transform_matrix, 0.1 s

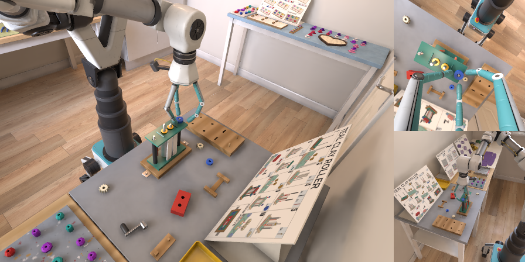R 474 -25 158, 0 1 -100, -1 100 1, 38, tips 0 -25 200, 22 12 199, -22 13 200. Base. Camera 835 -450 637, -41 60 -69, 76 64 10
matrix: -1.000 -0.013 0.001 0.474 -0.013 1.000 0.007 -0.025 -0.001 0.007 -1.000 0.158; gripper: 0.038; thumb: 0.000 -0.025 0.200; index: 0.022 0.012 0.199; middle: -0.022 0.013 0.200
base: 0.000 0.000 0.000

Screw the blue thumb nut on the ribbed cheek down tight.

matrix: -0.965 -0.263 -0.002 0.474 -0.263 0.965 0.008 -0.025 0.000 0.008 -1.000 0.149; middle: -0.022 0.012 0.200
